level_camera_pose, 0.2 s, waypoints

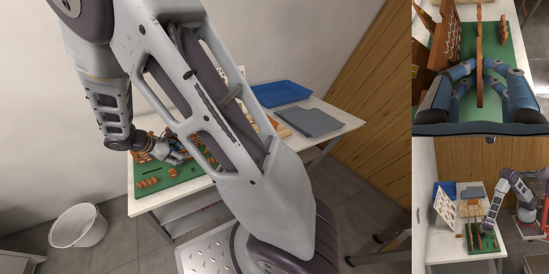R -100 468 379, 65 71 27, 38 0 -92, 9, tips 18 -13 147, 18 12 147, -18 11 147, -18 -12 146. Base. Camera 531, 0 69 72, 100 0 0
R475617345565571527538500408009t500500500i500500500m500500500r500500500 B500500500

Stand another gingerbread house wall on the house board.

R475617345566571526537499407000t500506500i500495500m500498500r500503500
